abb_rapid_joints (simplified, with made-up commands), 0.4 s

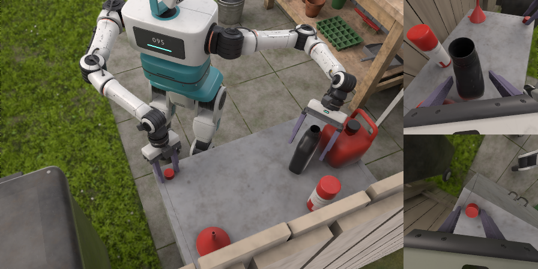R joints 92 -13 -98 61 -93 71 -169, 495 178 19, 19 18 -97, -90 42 -10, 60. L joints 106 135 -91 103 -71 74 -47, 248 614 96, 61 -14 -78, -22 -97 0, 109. Torso joints 370. Camera 948 532 1121, -50 -23 -83, -39 92 -2
T_ROB_R: MoveAbsJ [91.5,-13.5,-97.6,61.3,-92.9,71.0,-169.3], v10, fine, tool0;
T_ROB_R: g_MoveTo 60.0;
T_ROB_L: MoveAbsJ [105.5,134.8,-91.4,102.8,-70.7,74.4,-46.6], v10, fine, tool0;
T_ROB_L: g_MoveTo 109.3;
Set_torso [369.9];

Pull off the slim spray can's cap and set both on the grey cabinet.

T_ROB_R: MoveAbsJ [95.7,-6.7,-93.1,73.0,-92.5,70.2,-144.3], v150, fine, tool0;
T_ROB_L: MoveAbsJ [102.4,134.3,-82.2,102.4,-68.5,80.0,-42.6], v150, fine, tool0;
